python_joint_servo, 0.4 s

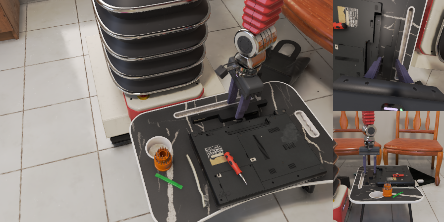R joints -23 91 86 1 2 113, 442 178 299, 0 0 -100, -100 1 0, 52. Camera 922 -190 1023, -58 17 -79, 29 96 -1
arm.servo_j([-0.399, 1.588, 1.506, 0.014, 0.042, 1.968])
arm.gripper.move(0.052)

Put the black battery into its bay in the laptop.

arm.servo_j([-0.400, 1.636, 1.453, 0.008, 0.046, 1.975])
